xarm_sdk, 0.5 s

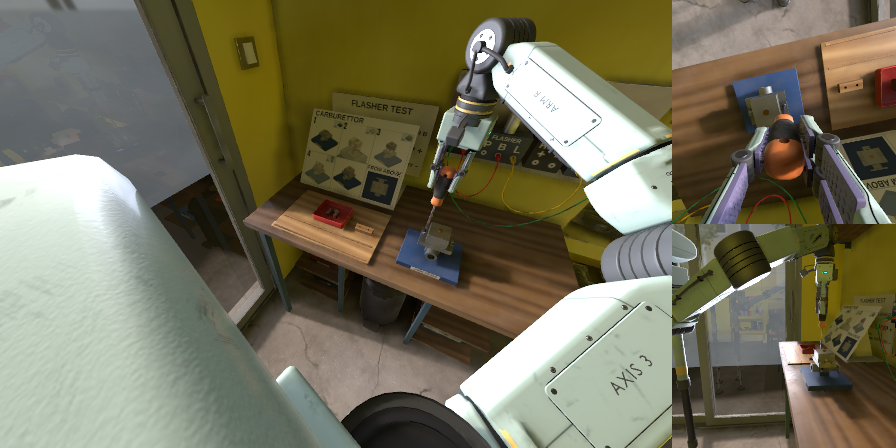R 712 178 1064, -1 0 -100, -7 100 0, 31. Base. Camera 216 56 1352, 52 50 -69, 69 -73 0
arm.set_servo_cartesian([712.5, 178.2, 1064.2, 179.8, -0.7, -176.2])
arm.set_gripper_position(220)
base.move(0.0, 0.0, 0.0)

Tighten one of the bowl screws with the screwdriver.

arm.set_servo_cartesian([713.5, 178.3, 1056.6, 179.5, -0.3, -164.8])
arm.set_gripper_position(153)
